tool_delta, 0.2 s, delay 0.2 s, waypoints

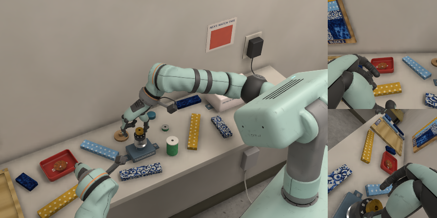R -86 869 835, 0 100 0, -95 0 -31, 31, tips 12 8 104, 12 67 105, 6 36 62. L -172 841 650, 28 82 50, 87 0 -49, 31, tips 13 -10 91, 13 -69 91, 5 -36 62. Camera 974, 0 68 73, 100 0 0

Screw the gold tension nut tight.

R505518500500500500493t501508500i500500500m500501500 L499500500500500500501t500500500i500499500m500500500
